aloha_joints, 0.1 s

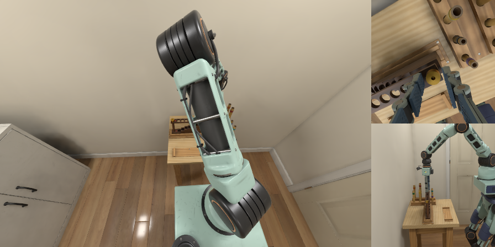R joints -32 41 -49 108 40 50 156, 501 -48 177, 1 -1 -100, -24 -97 1, 34. Torso joints 411. Base. Camera -5 131 761, 62 -4 -78, -6 -100 0
[-0.554, 0.724, -0.858, 1.879, 0.705, 0.867, 2.722, 0.25, 0.411, 0.000, 0.000, 0.000]

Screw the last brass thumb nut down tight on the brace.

[-0.521, 0.699, -0.809, 1.881, 0.663, 0.844, 2.543, 0.25, 0.411, 0.000, 0.000, 0.000]
